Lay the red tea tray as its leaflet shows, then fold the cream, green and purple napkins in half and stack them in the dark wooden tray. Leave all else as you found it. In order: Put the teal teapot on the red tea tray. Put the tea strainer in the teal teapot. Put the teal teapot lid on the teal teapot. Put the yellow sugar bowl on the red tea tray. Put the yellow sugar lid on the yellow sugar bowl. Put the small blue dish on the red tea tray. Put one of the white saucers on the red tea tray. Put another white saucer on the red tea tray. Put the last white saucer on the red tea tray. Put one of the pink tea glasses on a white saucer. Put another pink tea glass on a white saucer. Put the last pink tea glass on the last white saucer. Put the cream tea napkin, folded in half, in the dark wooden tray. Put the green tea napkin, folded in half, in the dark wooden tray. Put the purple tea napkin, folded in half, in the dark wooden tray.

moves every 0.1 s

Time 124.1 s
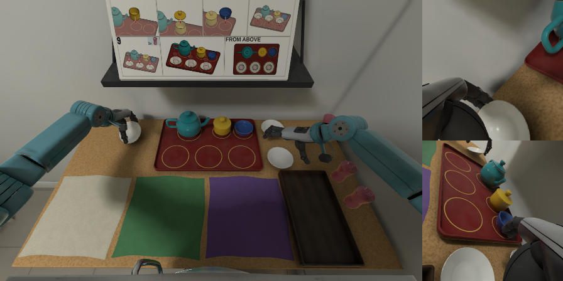C552 R568636345499600502426498568096t515464607i521630607m504630608e612582263 L419640373500600502491502400092t515507625i521399625m504399625e402580279 E500552

L501504499t500506499i500494499m500495500
L500505499t499500500i500499500m500500499
L500505499t500504498i500496498m500495499
L501505499t500503499i500497499m500498500
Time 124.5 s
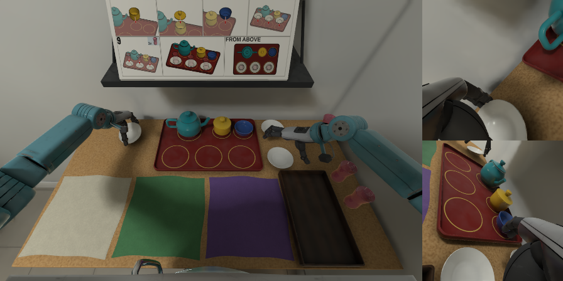C552 R568636345499600502426498568096t515464607i521630607m504630608e612582263 L419642373500600501491501400096t515510623i521395624m504396625e403580279 E500552

L501505499t500507497i500492496m500493498
L501505500t500503498i500496498m500498499
L501504500t500506497i500493496m500494497
L501504500i500493496
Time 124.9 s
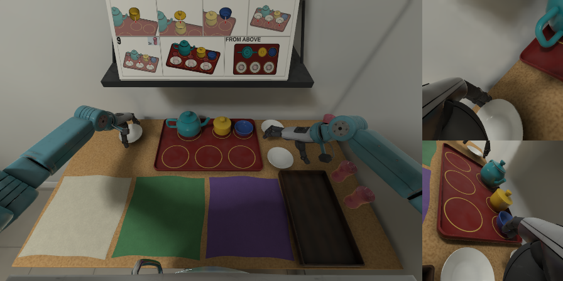C552 R568636345499600502426498568096t515464607i521630607m504630608e612582263 L420644373500600501491501400096t515515621i521392623m504390624e404581279 E500552

L501505501
L501505502t500501499
L501504503
L501505503
